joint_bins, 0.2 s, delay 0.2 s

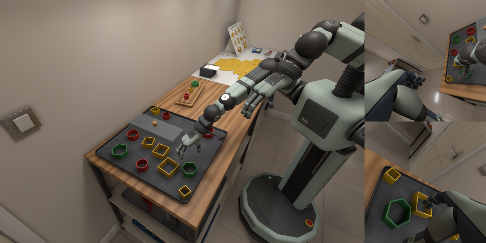R joints 128 -11 5 67 4 -23 8, 681 -92 943, 1 0 -100, 100 4 1, 71, tips 12 -3 105, 20 81 105, 5 81 105, -8 34 55. L joints 156 -2 55 61 73 -42 -30, 519 41 1224, 0 0 -100, -100 0 0, 81, tips 13 10 103, 18 -89 104, 3 -89 105, -11 -90 102. Torso joints 652. Base. Camera 895 395 1547, -27 -73 -63, -94 35 0

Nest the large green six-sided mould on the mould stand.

122 127 128 126 128 132 128 224 128 128 128 128 128 128 128 128 128 128 128 128 128 128 128 128 128 128 128 255 128 128 128 128 128 128 128 128 128 128 128 128 128 128 128 128
